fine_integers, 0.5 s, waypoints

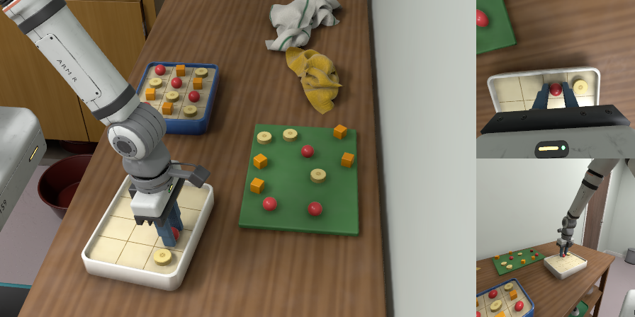R 527 -108 51, 14 -2 -99, -13 -99 0, 27. Base. Camera 756 -776 840, -12 74 -67, 99 13 -3
52674,-10793,5121,31191,-2038,2239,2727,0,0,0

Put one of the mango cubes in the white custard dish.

52772,-10700,6720,31185,-2037,2260,3388,16,0,-5
